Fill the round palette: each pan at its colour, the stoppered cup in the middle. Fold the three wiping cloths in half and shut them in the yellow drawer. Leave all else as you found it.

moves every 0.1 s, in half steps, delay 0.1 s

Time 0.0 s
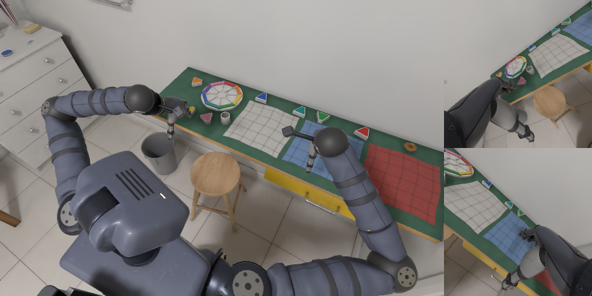C553 R566661363500600500542500591096t515488623i521606624m504606625r487607622l472604602e588653279 L457652392500600500458500409096t515512623i521394624m504394625r487393622l472396602e371626386

hold
B505500500
B516500500
B531500500
B544500499
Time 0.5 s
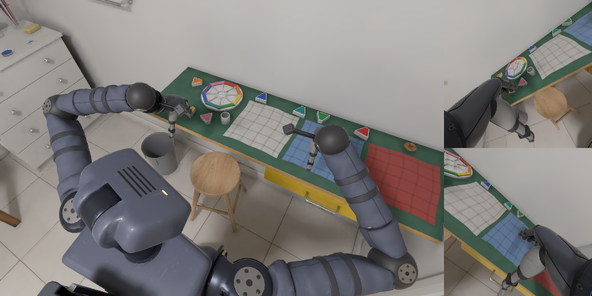C553 R566661365500600501542499591096t515488623i521606624m504606625r487607622l472604602e589653281 L458651394500600500458500409096t515512623i521394624m504394625r487393622l472396602e372626388

B553500499
B557500499
B556500500
B549500500
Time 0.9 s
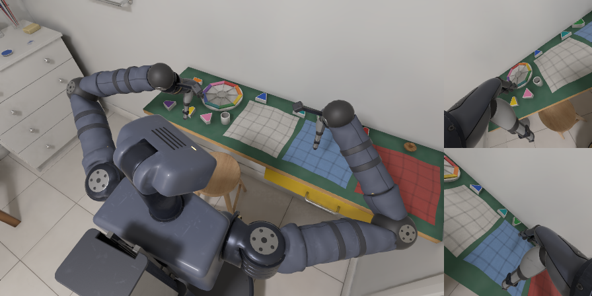C553 R577662388500600500542500591096t515488623i521606624m504606625r487607622l472604602e598653300 L469652417500600500458500409096t515512623i521394624m504394625r487393622l472396602e381626408

B538500500
B524500499
hold
hold
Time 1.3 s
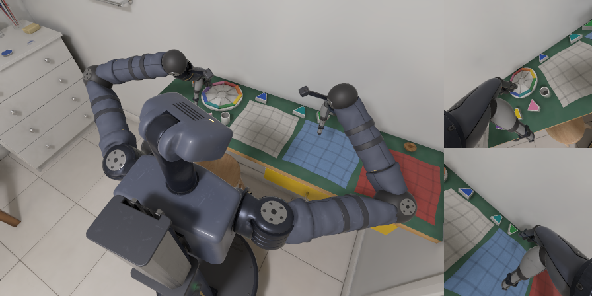C553 R583662401500600500542501591096t515488623i521606624m504606625r487607622l472604602e605653316 L475652431500600499458499409096t515512623i521394624m504394625r487393622l472396602e388626423

hold
hold
hold
B500500502
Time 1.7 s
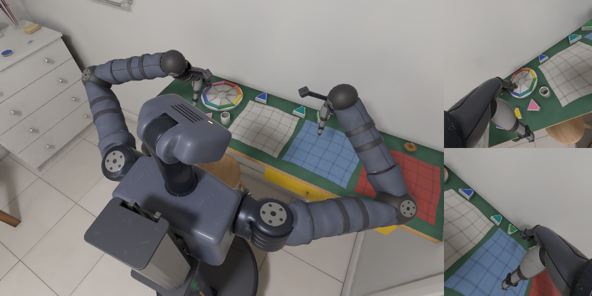C553 R583661400500600500542500591096t515488623i521606624m504606625r487607622l472604602e605653316 L475652430500600500458500409096t515512623i521394624m504394625r487393622l472396602e388626424

B500500511
B500500526
R496498502 L497500501 B500500542
B500500554
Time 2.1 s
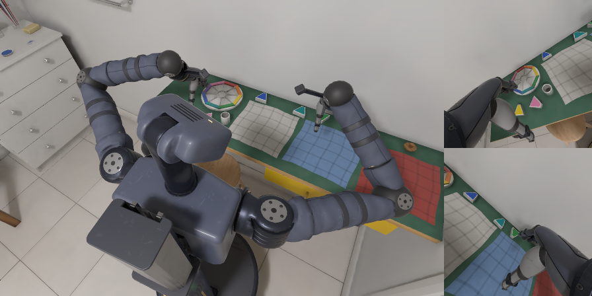C553 R579661406500600500537500593096t515488623i521606624m504606625r487607622l472604602e605653320 L469652430500600500463500407096t515512623i521394624m504394625r487393622l472396602e385626421

R496500502 L494500501 B500500564
B500500569
B500500570
B500500567
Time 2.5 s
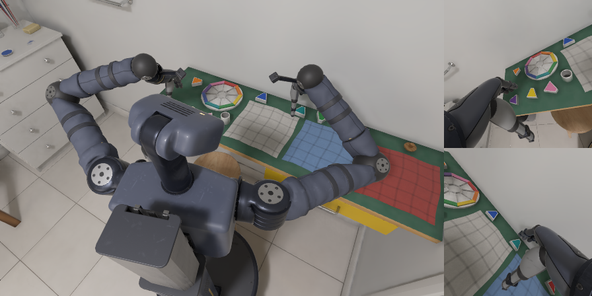C553 R558661427500600500519500598096t515488623i521606624m504606625r487607622l472604602e601653346 L446652429500600500481500402096t515512623i521394624m504394625r487393622l472396602e366627404

B500500560
B500500550
B500500536
L503500499 B500500521
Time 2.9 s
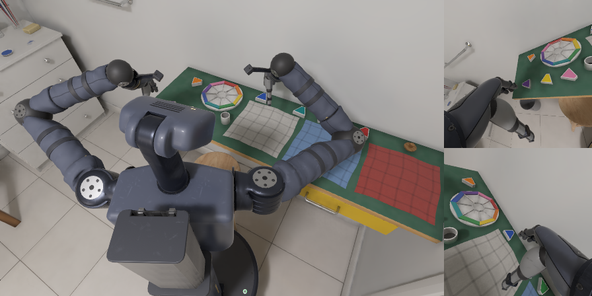C553 R537661441500600500502500600096t515488623i521606624m504606625r487607622l472604602e592653370 L426652424500600500498500400096t515512623i521394624m504394625r487393622l472396602e351627385

R503500499 L504500500
R506500499
hold
hold
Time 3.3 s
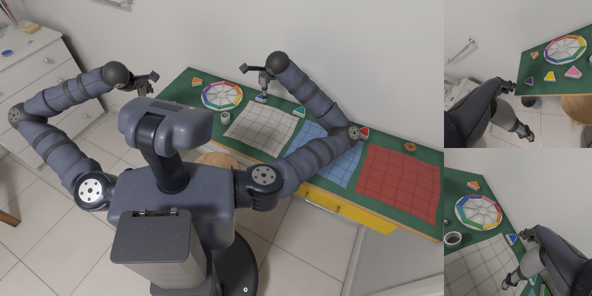C553 R535661442500600500500500600096t515488623i521606624m504606625r487607622l472604602e590653375 L424652423500600500500500400096t515512623i521394624m504394625r487393622l472396602e348627381

hold
hold
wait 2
Ri499500500m500495500r500499500
Ri497500500m500471496r500482501l500495503
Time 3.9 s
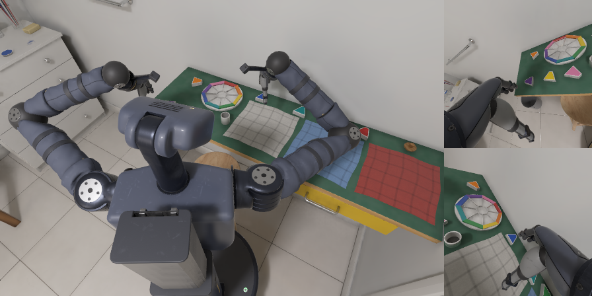C553 R535661442500600500500500600096t515488623i521606624m504606625r487607622l472604602e590653375 L424652423500600500500500400096t515512623i521394624m504394625r487393622l472396602e348626381

Ri496500500m501447477r501452490l503467506
Ri495500500m502449460r502439461l507440489
Rm502471457r502459450l507445459
Rm501491473r501485464l502473455
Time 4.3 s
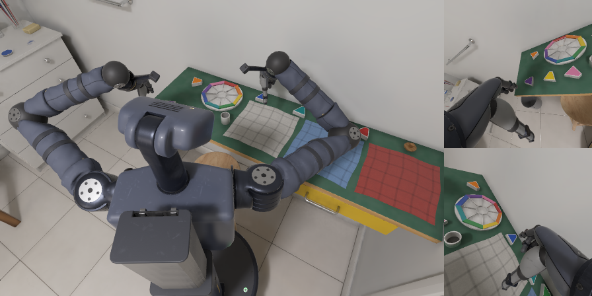C553 R535661442500600500500500600076t515488623i517605624m505553602r488555607l476566607e590653375 L424652423500600500500500400096t515512623i521394624m504394625r487393622l472396602e348626381

Rm500499490r501498482l501496474
Rm500500497l500501491
Rr500500495l500501497
Rr500500498l500501497
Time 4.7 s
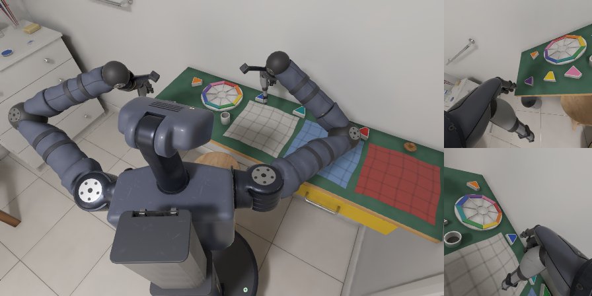C553 R535661442500600500500500600072t515488623i515605624m506544575r490540568l479538562e590653375 L424652423500600500500500400096t515512623i521394624m504394625r487393622l472396602e348626381

hold
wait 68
R487502499500498500500t500502500i500496501
R471504501t500510502i500484502
R452508501500496500500t500513501i500483501
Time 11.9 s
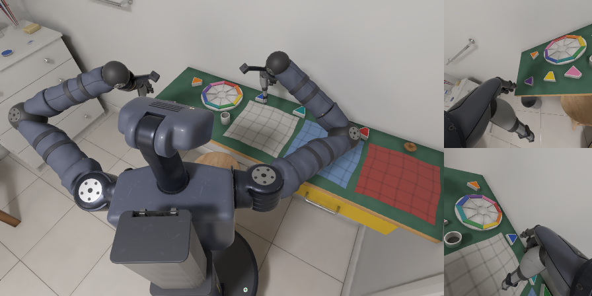C553 R535661442500600500500500600072t515488623i515605624m506544575r490540566l478539560e590653375 L424652423500600500500500400096t515512623i521394624m504394625r487393622l472396602e348626381

R440510502500492500500t500514500i500489500
R431512501500492500500t500509500
R429514500500492500500t500511500i501488500m500500499r500501499l501500499
R429514500500492500500t500502500i500499500m500499500r500501500l501500500
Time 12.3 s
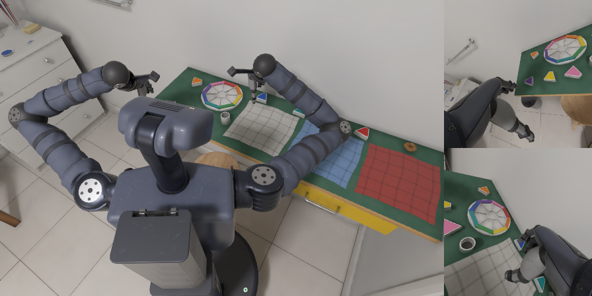C553 R522664442500600500495500600047t515504624i515588625m506544575r490540566l478539560e585654382 L424652423500600500500500400096t515512623i521394624m504394625r487393622l472396602e348626381

R428512502500492500500i500503500
R428512502500492500500r500500501
R431514501500492500500
R431514501502492501500e457500534
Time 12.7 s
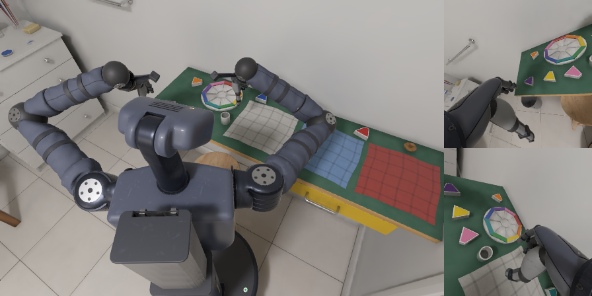C553 R506667442500600500489500599043t515507624i515587625m506543575r490541566l479539560e576655391 L424652423500600500500500400096t515512623i521394624m504394625r487393622l472396602e348626381

R429514500502492501500e455498533
R429512500500492500500
R429512500500492500500
R431516501500492500500
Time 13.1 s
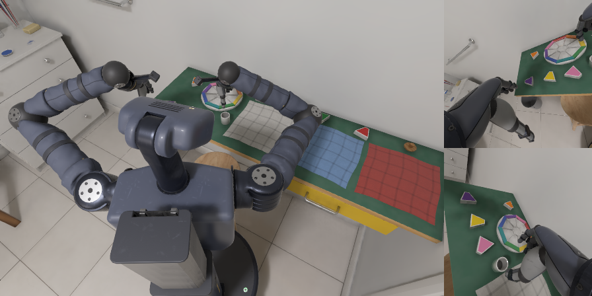C553 R491670442500600500483500599044t515507624i515587625m506543575r490540566l479539560e566655399 L424652423500600500500500400096t515512623i521394624m504394625r487393622l472396602e348626381

R433522500500494500500
R448538500502494501500
R464554501
R481560500499498502500
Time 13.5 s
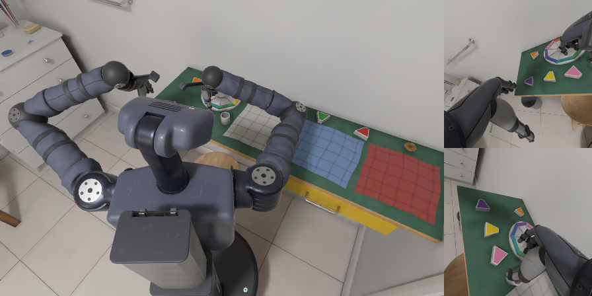C553 R478673443501600500478500598044t515507624i515587625m506543575r490540566l479539560e556658404 L424652423500600500500500400096t515512623i521394624m504394625r487393622l472396602e348626381

R494556498
R501544498
R503528499
R500514500
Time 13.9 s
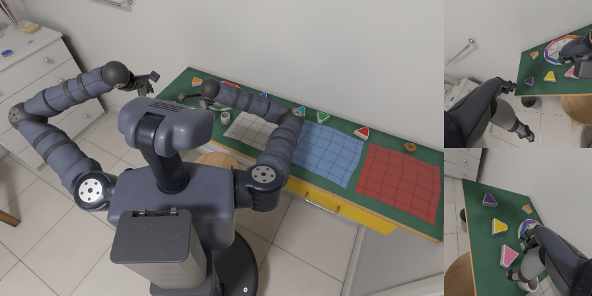C553 R475686443500600499477501597044t515507624i515587625m506543575r490540566l479539560e556665403 L424652423500600500500500400096t515512623i521394624m504394625r487393622l472396602e348627381

hold
R500500500
hold
hold
R500504500e503496499
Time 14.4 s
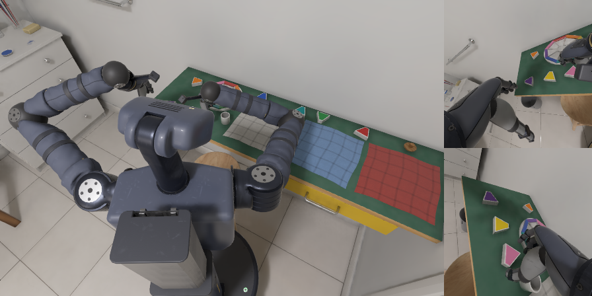C553 R475688443500600500477500597044t515507624i515587625m506543575r490540566l479539560e556666403 L424652423500600500500500400096t515512623i521394624m504394625r487393622l472396602e348627381

R500512500503500499500e507500497
R500520500504500500500
R502526501
R502528501503500499500
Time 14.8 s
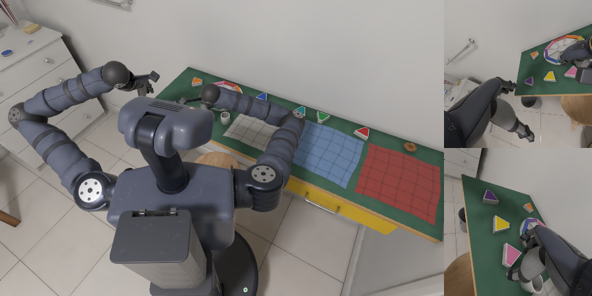C553 R475691443500600501477499597044t515507624i515587625m506543575r490540566l479539560e557666402 L424652423500600500500500400096t515512623i521394624m504394625r487393622l472396602e348626381

R500526500504500500500
R500518500
R503512499
R502506501
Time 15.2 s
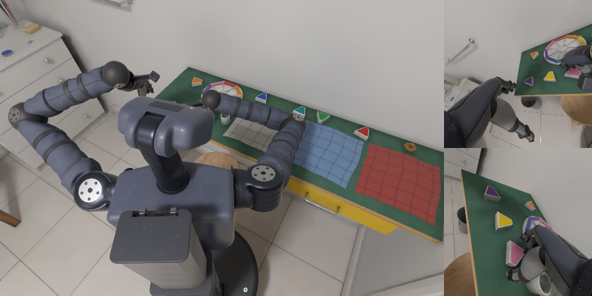C553 R475696443499600504477496597044t515507624i515587625m506543575r490540566l479539560e558669401 L424652423500600500500500400096t515512623i521394624m504394625r487393622l472396602e348626381

R500502500
hold
hold
Rt500505500i500495500
Rt500506500
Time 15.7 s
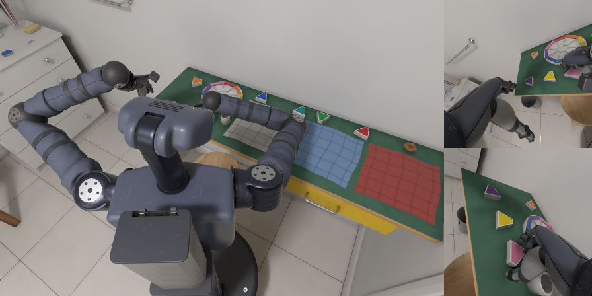C553 R475697443499600504477496597044t515507624i515587625m506543575r490540566l479539560e558670401 L424652423500600500500500400096t515512623i521394624m504394625r487393622l472396602e348626381

Ri500495500
Rt500504500i500495500
Rt500503500i500495500
Rt500503500i500495500
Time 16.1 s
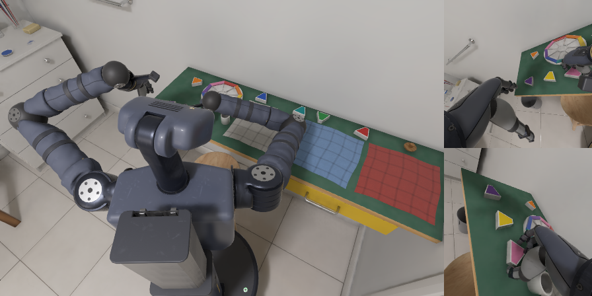C553 R475697443499600504477496597035t515513624i515581625m506543575r490540566l479539560e558670401 L424652423500600500500500400096t515512623i521394624m504394625r487393622l472396602e348626381

Rt500504500i500495500
Rt500504500i500495500
Rt500499500i500499500
Rt500504499i500495499m500500499r500500499l500500499
Rt501510499i501490499m500500497r500500497l500500497
Rt501513498i501488498
Rm500500497r500500497l501500497
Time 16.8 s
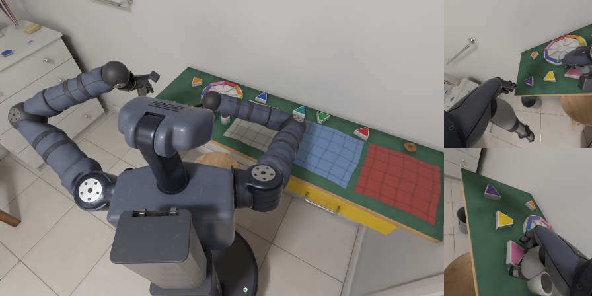C553 R475697443499600504477496597028t515516624i515575625m506543573r490540565l479540558e558670401 L424652423500600500500500400096t515512623i521394624m504394625r487393622l472396602e348626381

Rt500514498i501487497m500500497r500500497
Rm500500497r500500497l500500498
Rt501514498m500500497r500500497l500500498
hold
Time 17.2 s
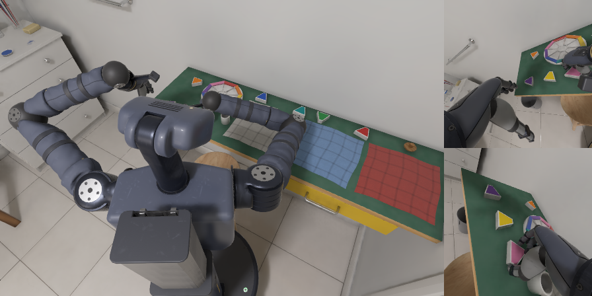C553 R475697443499600504477496597027t515517624i515574625m506543569r490540561l479540555e558670401 L424652423500600500500500400096t515512623i521394624m504394625r487393622l472396602e348626381

R500498500i502487498m500500497r500501497l500501498
R500486500
R500470500m500500497l500501498
R501452506m500501498r499501498
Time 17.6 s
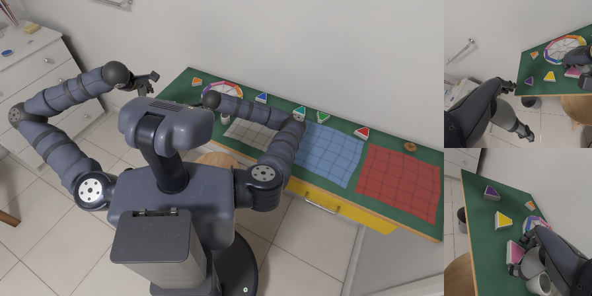C553 R475695443499600504477496597027t515517624i515575625m506543565r490541558l479541553e558669401 L424652423500600500500500400096t515512623i521394624m504394625r487393622l472396602e348626381

R504444517
R510456540
R515478559m500501499r500502499l500501499
R518492568500498500500
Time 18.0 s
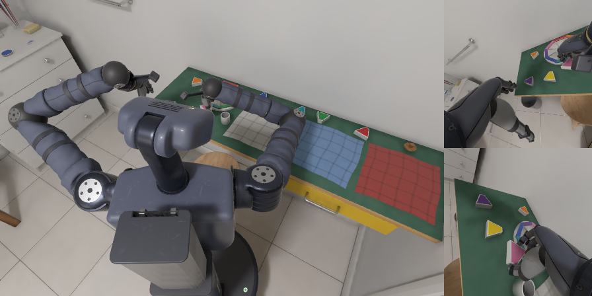C553 R476685449499600504477496597028t515517624i515575625m506544564r490542556l478541551e557664403 L424652423500600500500500400096t515512623i521394624m504394625r487393622l472396602e348626381

R517498570e498488503
R519500571
R519498571
R517500570
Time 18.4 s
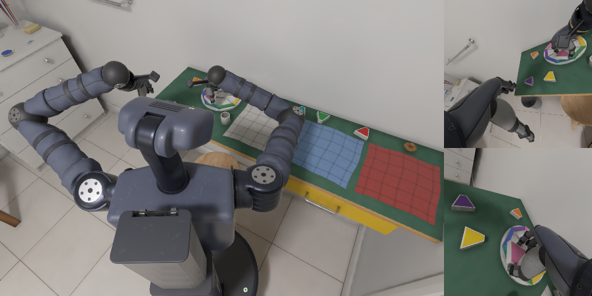C553 R480685465500600503476497597028t515517624i515575625m506545563r490543556l478542551e556662404 L424652423500600500500500400096t515512623i521394624m504394625r487393622l472396602e348627381

R517500570
R519500571
R519498571502498501500
R517498570
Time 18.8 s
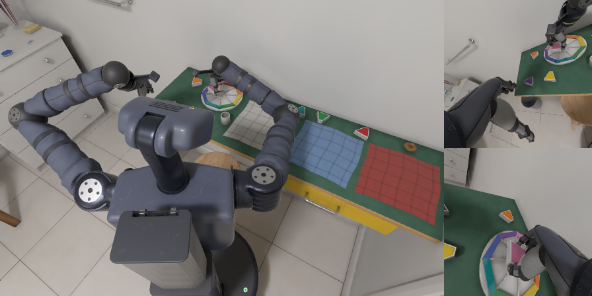C553 R484685480499600503476497597028t515517624i515575625m506545563r490543556l478542551e551661406 L424652423500600500500500400096t515512623i521394624m504394625r487393622l472396602e348627381

R518500568
R516512557
R511522542
R507526523
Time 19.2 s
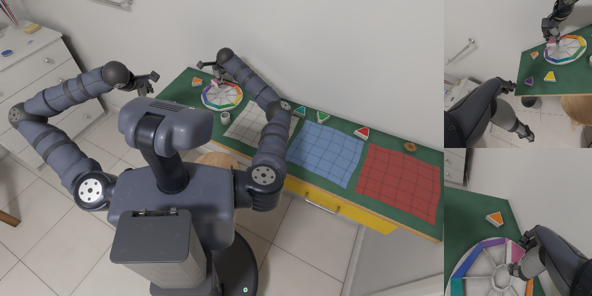C553 R488687494499600503475497597028t515517624i515575625m506545563r490543556l478542551e545659408 L424652423500600500500500400096t515512623i521394624m504394625r487393622l472396602e348626381

R500524507
R500514500
hold
hold
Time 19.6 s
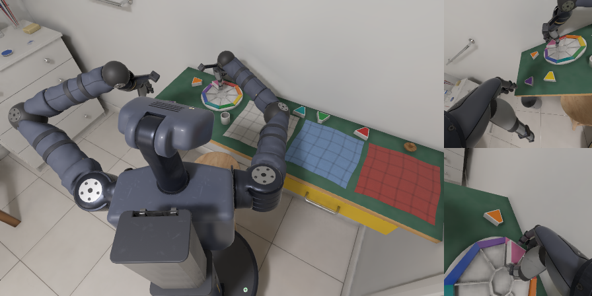C553 R488691496499600504475496597028t515517624i515575625m506545563r490543556l478542551e543661409 L424652423500600500500500400096t515512623i521394624m504394625r487393622l472396602e348627381

hold
R500502500
R501506498
R501508498e506498499
R501508498
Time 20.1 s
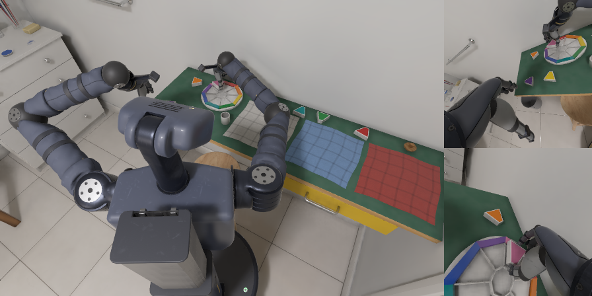C553 R488692495499600504475496597028t515517624i515575625m506545563r490543556l478542551e543662408 L424652423500600500500500400096t515512623i521394624m504394625r487393622l472396602e348627381

R500506500
R500506500
R500506500
hold
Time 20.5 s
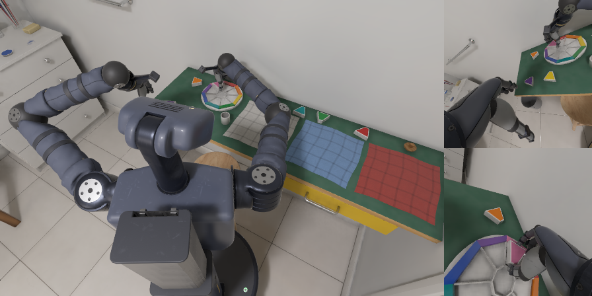C553 R488693495499600504475496597028t515517624i515574625m506545563r490543556l478542551e544662408 L424652423500600500500500400096t515512623i521394624m504394625r487393622l472396602e348627381

R500502500
hold
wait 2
Rt500507499i500493499
Rt500499500i500499500
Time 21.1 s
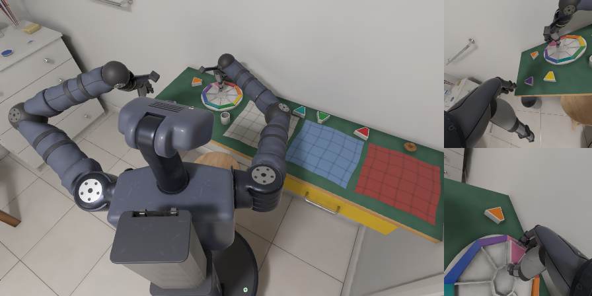C553 R488694495499600504475496597028t515517624i515574625m506545563r490543556l478542551e544662408 L424652423500600500500500400096t515512623i521394624m504394625r487393622l472396602e348627381

Rt500499500i500501500
Rt500498500i500503500
Rt500497500i500504500
Rt500493500i500508500m500499503r500499502l500499501
Rt500494500i500507500m500499507r500496504l501497503
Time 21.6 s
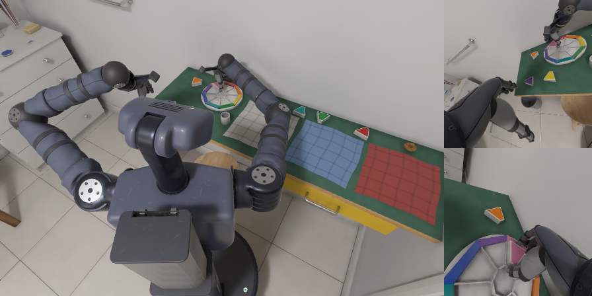C553 R488694495499600504475496597033t515513624i515578625m506545563r490543556l478542551e544662408 L424652423500600500500500400096t515512623i521394624m504394625r487393622l472396602e348627381

Rt500497500i500505500m500498507r500499505l500499504
Rm500500506r500499503l500499503
Rm500500504r500501505l501499505
Rm500500503
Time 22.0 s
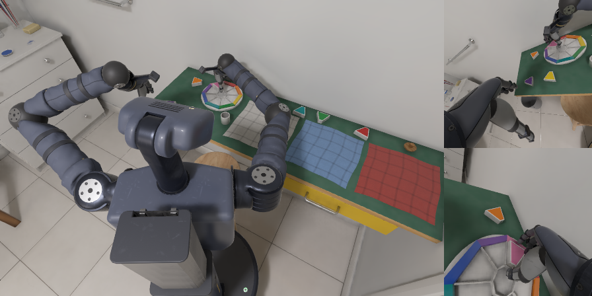C553 R488694495499600504475496597041t515508624i515585625m506543570r490541560l478540554e544662408 L424652423500600500500500400096t515512623i521394624m504394625r487393622l472396602e348627381

Rm500500502l501500504
Rr500500502
hold
Rr500499501
R501494498t500499500i500501500 L497500501
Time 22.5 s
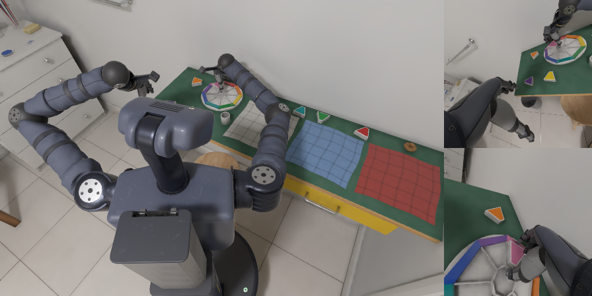C553 R488694495499600504475496597041t515508624i515585625m506543574r490541565l479539560e544662408 L424652423500600500500500400096t515512623i521394624m504394625r487393622l472396602e348627381

R501480498 L493498503
R498460499500502500500i500501500 L487496506
R495442497 L479494508
R487442487500510500500 L474492512
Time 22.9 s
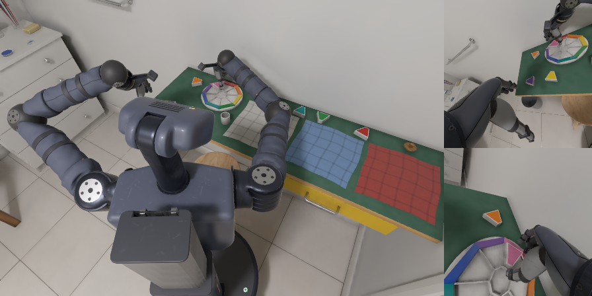C553 R488688495499600504476496597042t515508624i515586625m506543574r490540566l479539560e544660408 L422651424500600500500500400096t515512623i521394624m504394625r487393622l472396602e347627380

R477456473500522500500 L471492512
R468478461500530500500 L474494512
R463492458498532499500 L474494512
R461498457498532499500 L474492512
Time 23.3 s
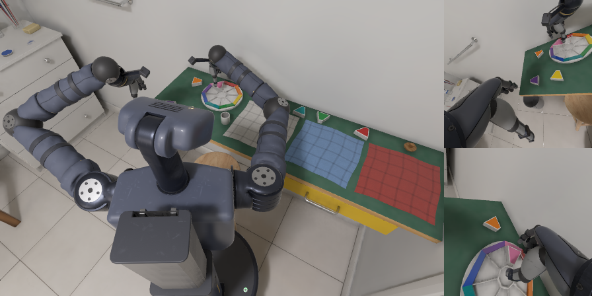C553 R483680489499600504492496600042t515507624i515586625m506543574r490540566l479539560e542656409 L416650427500600500500500400096t515512623i521394624m504394625r487393622l472396602e345629377

R461500457500534500500 L471492512
R463500458500534500500e472490506 L471494512
R461500457500534500500 L474494512
R461500457498532499500 L474492512
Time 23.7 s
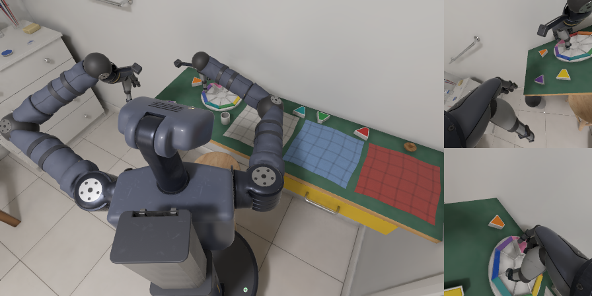C553 R475680480500600504518496598042t515507624i515586625m506543574r490540566l479539560e537655411 L410648429500600500500500400096t515512623i521394624m504394625r487393622l472396602e342630374

R461500457498532499500 L474492512
R461498457500534500500e459480505 L474494512
R463500458500534500500e456468505 L474494512
R464500456498534499500e453468503 L472492511e497502493
